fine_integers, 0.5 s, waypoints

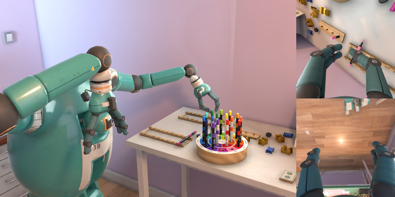R 302 -189 334, 0 0 -100, 18 98 0, 126, tips 0 -75 146, 12 74 147, -12 74 147. L 366 690 109, 52 3 -85, -85 -9 -52, 16, tips 0 17 145, 12 -16 146, -12 -16 146. Base. Camera 829 -924 764, -44 84 -33, 89 45 -5
30243,-18900,33430,-2789,-31276,65,12610,0,-7491,14558,1152,7364,14674,-1152,7364,14674,36571,69040,10936,-20022,18123,-5369,1619,0,1721,14538,1152,-1617,14636,-1151,-1599,14644,0,0,0

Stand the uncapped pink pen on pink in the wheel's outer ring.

30238,-18904,33436,-2768,-31260,105,12610,0,-7487,14560,1152,7360,14675,-1151,7360,14675,34723,74499,5167,-17319,19804,-4233,1595,0,1729,14536,1151,-1628,14631,-1151,-1608,14639,-6,1,0
